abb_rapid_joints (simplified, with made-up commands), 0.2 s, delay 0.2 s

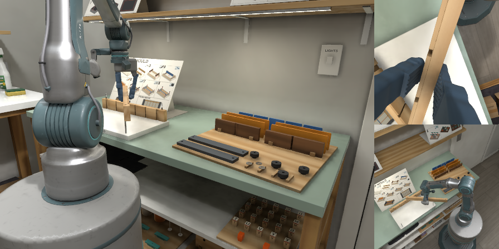R joints -17 4 120 -1 56 -17, 418 112 145, 0 -1 -100, -56 83 -1, 19. Torso joints 104. Base. Camera -437 -474 359, 89 34 -30, 35 -94 1
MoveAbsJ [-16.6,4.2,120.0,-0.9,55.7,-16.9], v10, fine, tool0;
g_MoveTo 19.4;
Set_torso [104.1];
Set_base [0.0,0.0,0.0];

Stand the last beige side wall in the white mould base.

MoveAbsJ [-30.9,8.8,113.9,-0.2,57.1,-34.0], v300, fine, tool0;
g_MoveTo 0.5;
Set_base [0.2,-0.1,0.0];
